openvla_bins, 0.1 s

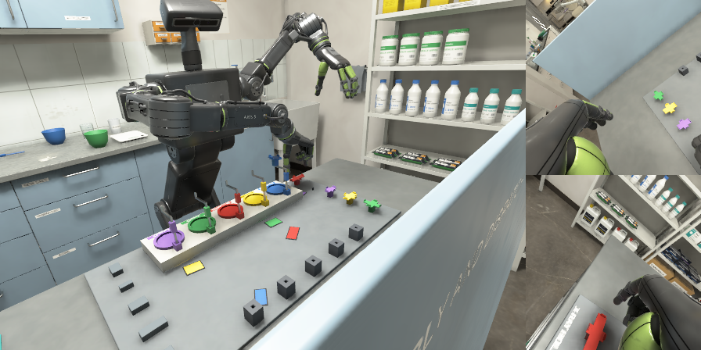R 114 -29 950, 8 91 40, 74 -33 59, 48, tips 15 4 124, 15 91 125, 6 43 74, -10 40 66, -21 39 59. L 219 -256 891, 6 92 39, -67 -25 70, 96, tips 15 12 123, 21 -106 124, 4 -106 125, -13 -107 122, -28 -104 102. Base. Camera 423, -6 -92 -39

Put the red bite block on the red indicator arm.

128 134 130 127 128 129 129 128 128 128 128 128 128 128 128 128 128 128 128 128 128 128 128 128 128 128 128 128 255 128 128 128 128 128 128 128 128 128 128 128 128 128 128 128 128 128 128
